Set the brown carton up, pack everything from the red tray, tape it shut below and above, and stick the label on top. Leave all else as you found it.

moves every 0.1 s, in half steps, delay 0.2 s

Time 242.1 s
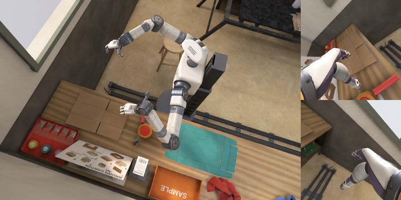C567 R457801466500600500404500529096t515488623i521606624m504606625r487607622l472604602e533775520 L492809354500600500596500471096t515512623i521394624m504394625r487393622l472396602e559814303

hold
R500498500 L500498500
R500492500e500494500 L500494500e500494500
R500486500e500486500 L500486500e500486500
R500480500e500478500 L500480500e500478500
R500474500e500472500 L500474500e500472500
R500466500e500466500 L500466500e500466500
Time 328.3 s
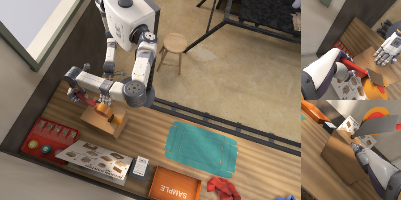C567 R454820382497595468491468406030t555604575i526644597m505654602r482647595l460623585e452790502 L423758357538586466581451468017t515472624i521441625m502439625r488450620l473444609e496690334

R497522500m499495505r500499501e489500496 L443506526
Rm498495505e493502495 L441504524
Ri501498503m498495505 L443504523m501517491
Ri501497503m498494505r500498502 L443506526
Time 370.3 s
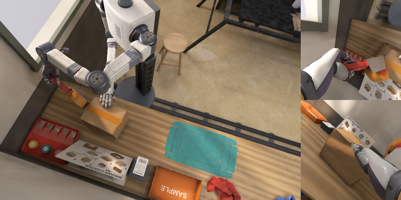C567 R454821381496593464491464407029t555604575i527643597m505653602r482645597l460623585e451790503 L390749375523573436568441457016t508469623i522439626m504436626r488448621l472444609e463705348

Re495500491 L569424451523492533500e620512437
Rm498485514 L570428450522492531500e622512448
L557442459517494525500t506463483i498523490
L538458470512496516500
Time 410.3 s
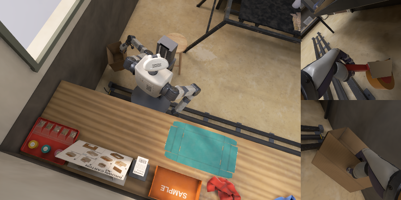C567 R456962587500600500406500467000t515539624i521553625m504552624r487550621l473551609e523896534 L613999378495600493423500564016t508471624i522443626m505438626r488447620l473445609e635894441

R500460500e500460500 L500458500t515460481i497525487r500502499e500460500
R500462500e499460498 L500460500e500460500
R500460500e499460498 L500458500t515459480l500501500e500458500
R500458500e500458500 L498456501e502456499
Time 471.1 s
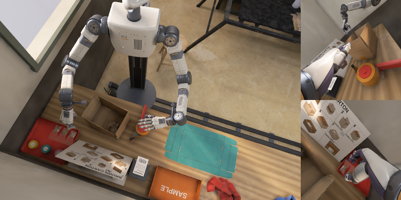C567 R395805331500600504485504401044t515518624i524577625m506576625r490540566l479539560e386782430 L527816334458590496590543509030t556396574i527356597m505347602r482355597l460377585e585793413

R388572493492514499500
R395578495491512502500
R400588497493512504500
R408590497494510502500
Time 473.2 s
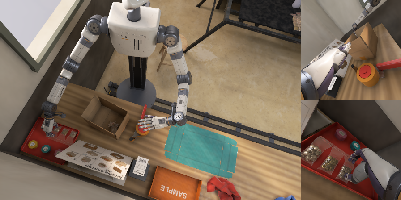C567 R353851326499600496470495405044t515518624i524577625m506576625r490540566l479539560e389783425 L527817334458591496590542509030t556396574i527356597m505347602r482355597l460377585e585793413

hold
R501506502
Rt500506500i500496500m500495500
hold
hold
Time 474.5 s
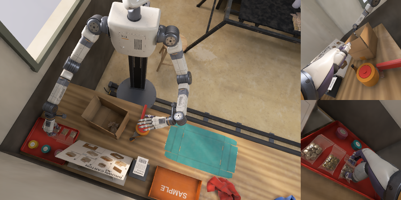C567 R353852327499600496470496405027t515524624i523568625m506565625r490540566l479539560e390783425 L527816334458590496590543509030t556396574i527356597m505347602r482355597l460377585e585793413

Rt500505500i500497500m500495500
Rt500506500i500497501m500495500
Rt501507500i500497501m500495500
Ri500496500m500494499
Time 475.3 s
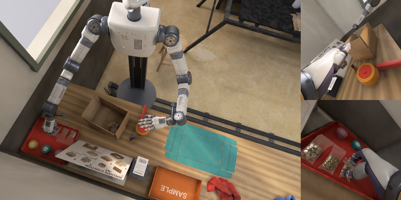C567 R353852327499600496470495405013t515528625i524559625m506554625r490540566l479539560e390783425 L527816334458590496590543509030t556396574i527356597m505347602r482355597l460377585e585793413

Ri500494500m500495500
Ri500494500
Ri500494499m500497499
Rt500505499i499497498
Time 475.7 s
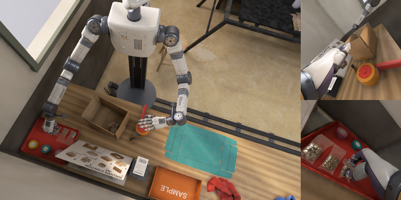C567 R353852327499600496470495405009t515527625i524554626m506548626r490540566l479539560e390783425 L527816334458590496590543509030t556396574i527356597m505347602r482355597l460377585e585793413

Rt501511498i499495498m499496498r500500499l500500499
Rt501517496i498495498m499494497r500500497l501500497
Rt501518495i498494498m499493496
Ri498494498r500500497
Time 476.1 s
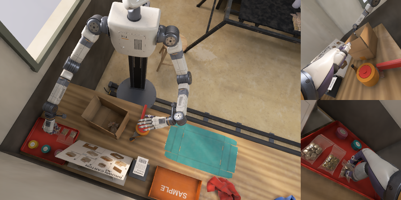C567 R353852327499600496470495405003t515530624i524550625m506546625r490540566l478539559e390783425 L527816334458590496590543509030t556396574i527356597m505347602r482355597l460377585e585793413

Rr500500497l501500498
Rl500500498
Rt501516496i499494498r500500497l500500498
Rr500500497l500500498
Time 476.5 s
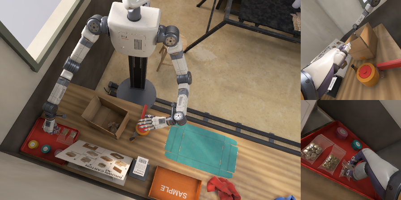C567 R353852327499600496470495405001t515531624i523548625m507546625r490540561l479539556e390783425 L527816334458590496590543509030t556396574i527356597m505347602r482355597l460377585e585793413

Rl500501498
Rt502517495i498494497r500501497l500501498
Rl500501498
R500494500l500501498
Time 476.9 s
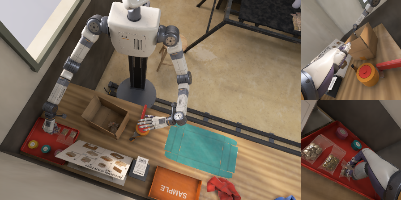C567 R353852327499600496470495405000t515532625i523547625m507546625r490540558l479540553e390783425 L527816334458590496590543509030t556396574i527356597m505347602r482355597l460377585e585793413

R500480500r500501499
R499450498l500501499
R502418499r499502499
R521398497497496503500
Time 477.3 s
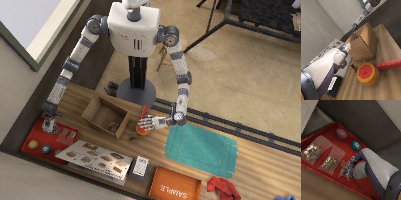C567 R354847326499600496470496405000t515532625i523547624m507547625r490541557l478541551e388783427 L527817334458591496590542509030t556396574i527356597m505347602r482355597l460377585e585793413

R551398495497492505500
R576400493498488507500e484496524
R591400495497486508500
R599402502494488511500
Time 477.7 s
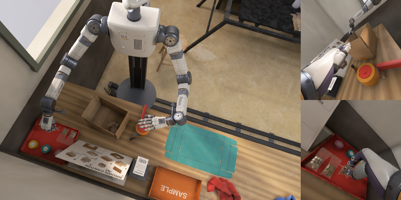C567 R363825325495600493475492403000t515532625i523547624m507547625r490542556l478542551e384782433 L527816334458590496590543509030t556396574i527356597m505347602r482355597l460377585e585793413

R599404510492492512500
R599404517492494512500
R600408524491496511500
R606414531491498508500
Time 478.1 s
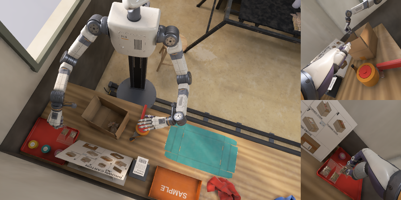C567 R384804327487598487483485403000t515532625i523548625m507547625r490542556l478542551e383783436 L527816334458590496590543509030t556396574i527356597m505347602r482355597l460377585e585794413

R609422535488500505500
R615434538489498502500
R619450540492496499500
R625472538495492494500
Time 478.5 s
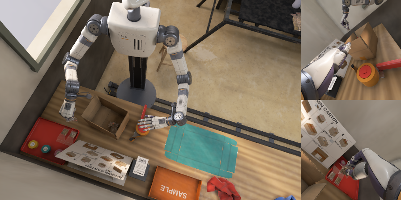C567 R407787335482596478485475404000t515533625i523548625m507547625r490542556l478542551e388786435 L527816334458591496590543509030t556396574i527356597m505347602r482355597l460377585e585794413

R628494532499486490500
R627522525505478488500
R623540520511474485500
R600546514512476487500
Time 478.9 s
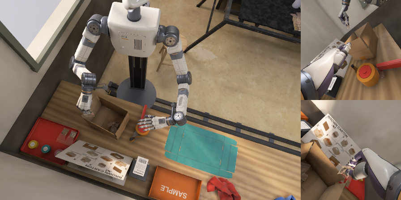C567 R434785343490596476493475404000t515533625i523548625m507547625r490542556l478542551e398792432 L527816334458591496590542509030t556396574i527356597m505347602r482355597l460377585e585793413

R572540510512480490500
R539526506508488493500
R515510503
hold
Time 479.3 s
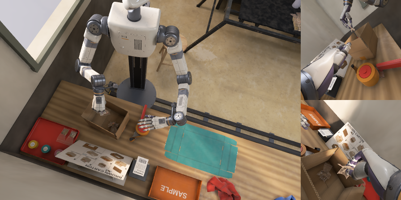C567 R451793345500598483505483402000t516533624i524548625m507547625r490542556l478542551e405795431 L527816334458591496590542509030t556396574i527356597m505347602r482355597l460377585e585793413

hold
hold
hold
hold
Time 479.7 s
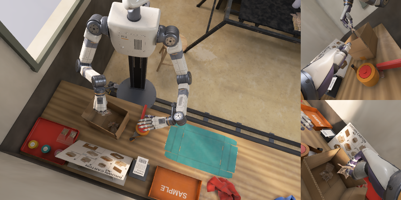C567 R451793346501599483505483402000t516533625i524548625m507546625r490542556l478542551e405795431 L527816334458591496590543509030t556396574i527356597m505347602r482355597l460377585e585794413

hold
hold
R499522498504498499500
R499550496509498498500
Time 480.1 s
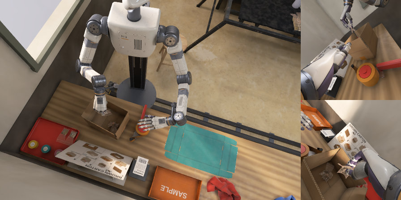C567 R451793346501598483505483402000t516533625i524548625m507546625r490542556l478542551e405795431 L527816334458591496590543509030t556396574i527356597m505347602r482355597l460377585e585794413

R496580493513500497500e497506521
R496604493517500496500
R495612491519498494500
R498614491520498493500
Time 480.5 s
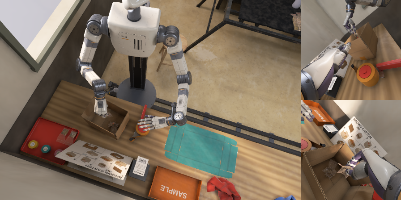C567 R450809345503600492506492400000t516533625i524548625m507546625r490542556l478542551e404797435 L527816334458591496590543509030t556396574i527356597m505347602r482355597l460377585e585793413

R498606491519500494500
R498596491516500497500
R498576494513500497500
R497560497510500497500
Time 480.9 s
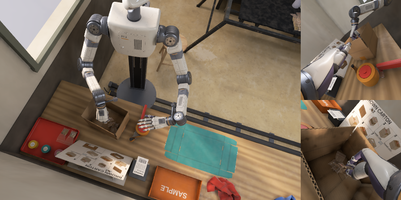C567 R450832343507600507506506400000t516533625i524548625m507546625r490542556l478542551e407798437 L527816334458591496590542509030t556396574i527356597m505347602r482355597l460377585e585793413

R497542497506500498500
R499528498504500499500m499494497
R500514500t499511497i499499500m499501499r500500502l500499501
R502504499t499501499i500510501m500513500r500499503l501499503
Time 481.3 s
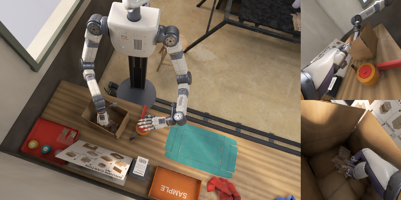C567 R450842343509599513507512401000t517533625i524548625m507546625r490542556l478542551e409799436 L527816334458591496590542509030t556396574i527356597m505347602r482355597l460377585e585793413

Rt498494500i501517501m501521501r500498508l501497506
Rt499491500i500518499m500520500r500499505l501498507
Ri500512499m500512500
Ri500505500m499504500r500500502
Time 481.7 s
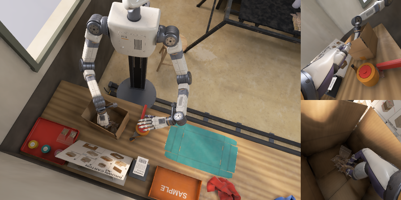C567 R450843343509599513507512401019t515530624i524563626m507564625r490541562l479539556e409799436 L527816334458591496590543509030t556396574i527356597m505347602r482355597l460377585e585793413

Rt500499500r500500502
Rl500500501
Rm500499500r500500502
hold
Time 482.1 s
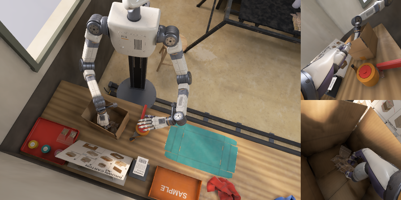C567 R450843343509599513507512401027t515526624i524568626m506568625r490541564l478539559e409799436 L527816334458591496590543509030t556396574i527356597m505347602r482355597l460377585e585793413

Rr500499501
hold
hold
hold
hold
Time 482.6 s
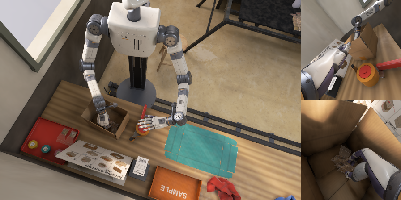C567 R450843343509599513507512401026t515526624i524568626m506567625r490540566l478539560e409799436 L527816334458591496590543509030t556396574i527356597m505347602r482355597l460377585e585793413

hold
hold
R500484500496500501500
R500464503494500502500
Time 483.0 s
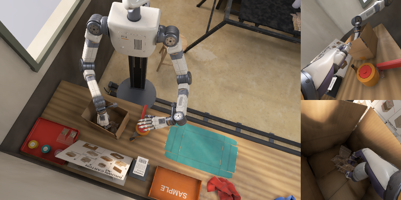C567 R450843343509599513507512401026t515526624i524568626m506567625r490540566l478539560e409799436 L527816334458591496590543509030t556396574i527356597m505347602r482355597l460377585e585793413

R501438507490500503500
R502414509484500503500
R503394510480502504500
R505382509478502505500
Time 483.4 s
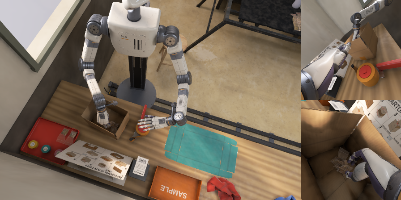C567 R450833343507600507507506400026t515526624i524568626m506567625r490540566l478539560e407798437 L527817334458590496590543509030t556396574i527356597m505347602r482355597l460377585e585793413

R505374509478500505500
R498380507480502507500t500494500i500506500m500506500
R470404496491506511500t500491500i500509500m500509500e477476464
R437438483505508512500e469468455
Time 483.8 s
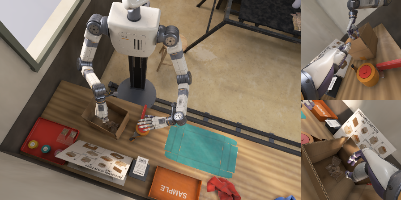C567 R451807345503599490506490401027t515526624i524568626m506567625r490540566l478539560e405797435 L527816334458590496590543509030t556396574i527356597m505347602r482355597l460377585e585793413

R404468472515510508500
R383492466521512503500
R372506465518514500500
R373516469512516495500
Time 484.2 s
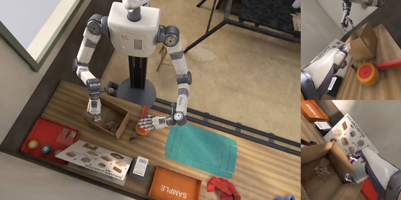C567 R435795341496600494500494400044t515518624i524576626m506576625r490540566l478539560e397789427 L527817334458590496590543509030t556396574i527356597m505347602r482355597l460377585e585794413

R375530471506516492500
R379544473503514492500
R386560475499514493500
R393570474496516495500
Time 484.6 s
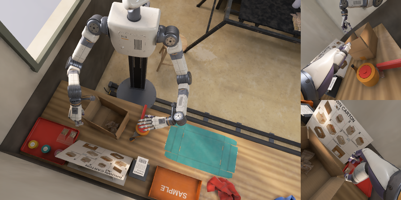C567 R408800334500600503488503401044t515517624i524577626m506576625r490540566l478539560e390785429 L527816334458590496590543509030t556396574i527356597m505347602r482355597l460377585e585794413

R400582476494516500500
R407590477493514501500
R415598478491512505500
R424600479492510507500
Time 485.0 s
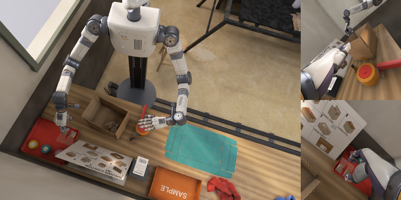C567 R385816328503600501478502403044t515517624i524577626m506576625r490540566l478539560e388785432 L527816334458591496590543509030t556396574i527356597m505347602r482355597l460377585e585794413

R443584483494508508500
R464560489495504507500
R485532495
R496510498497500503500
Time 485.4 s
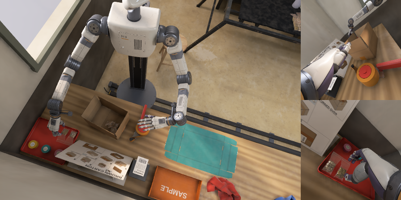C567 R370834324500600497471497404044t515517624i524577626m506576625r490540566l478539560e390786430 L527817334458591496590542509030t556396574i527356597m505347602r482355597l460377585e585794413

hold
hold
hold
hold
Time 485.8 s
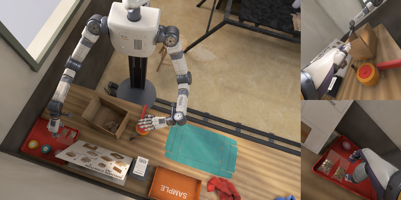C567 R368837323499600495471495404044t515517624i524577626m506576625r490540566l478539560e391786430 L527816334458591496590543509030t556396574i527356597m505347602r482355597l460377585e585794413

R503500500
R503500500
hold
hold
R500512497
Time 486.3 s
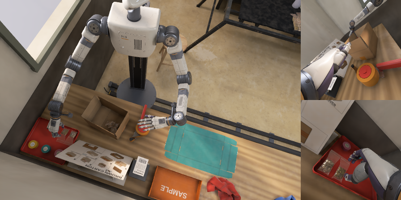C567 R369837323498600495471495404044t515517624i524577626m506576625r490540566l478539560e391786430 L527816334458591496590543509030t556396574i527356597m505347602r482355597l460377585e585794413

R499526496
R499544493500502500500
R499552493
R502550496
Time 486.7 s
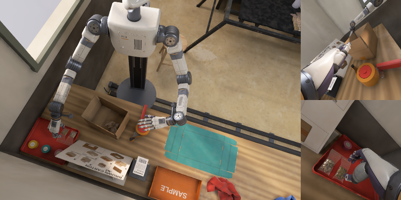C567 R369842322499600495470495405044t515517624i524577626m506576625r490540566l478539560e393787428 L527816334458591496590543509030t556396574i527356597m505347602r482355597l460377585e585794413

R499542498
R500530500
R500518500
R500510500
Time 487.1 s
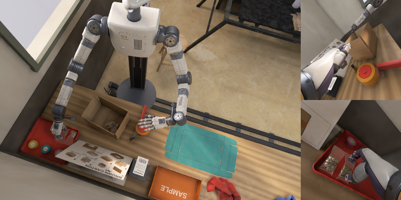C567 R369851322499600495470495405044t515517624i524577626m506576625r490540566l478539560e395787426 L527816334458591496590542509030t556396574i527356597m505347602r482355597l460377585e585794413

hold
hold
Rt500505500i500494499m500495500
hold
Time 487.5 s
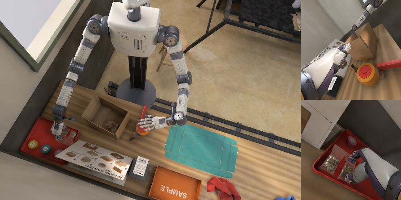C567 R369852322499600495470495405044t515517624i524577626m506576625r490540566l478539560e396787425 L527816334458590496590543509030t556396574i527356597m505347602r482355597l460377585e585794413

Ri500494500m500495500
Rt500504500i500496500m500495500
Rt500504500i500496500m500495500
Rt500505500i500495500m500495500
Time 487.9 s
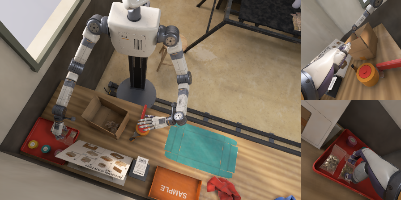C567 R369852322499600495470495405036t515519624i524570625m506570625r490540566l478539560e396787425 L527816334458590496590543509030t556396574i527356597m505347602r482355597l460377585e585794413

Rm500495500
Rt500506500i500496500m500495500
Rt500506500i500495500m500495500
Rt500507500i500495500m500495500
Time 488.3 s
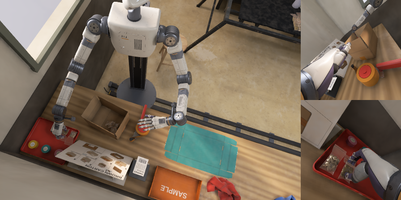C567 R369852322499600495470495405029t515521625i524565625m506565625r490540566l478539560e396787425 L527816334458590496590543509030t556396574i527356597m505347602r482355597l460377585e585794413

Rt501507500i500495500m500495500
Rt501508499i500495500m500495500
Rt501509499i500495500m500494500
Rt501504499i499495500m500494500
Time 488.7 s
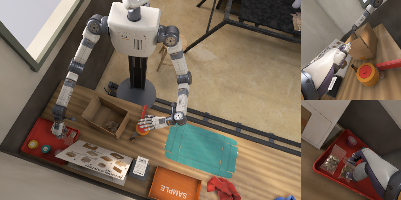C567 R369852322499600495470495405020t514524625i524560625m506559626r490540566l478539560e396787425 L527816334458590496590543509030t556396574i527356597m505347602r482355597l460377585e585794413

Ri499494500m500494500
Ri500494499m500493499
Ri500494499m500493499
Ri500494499m500493499
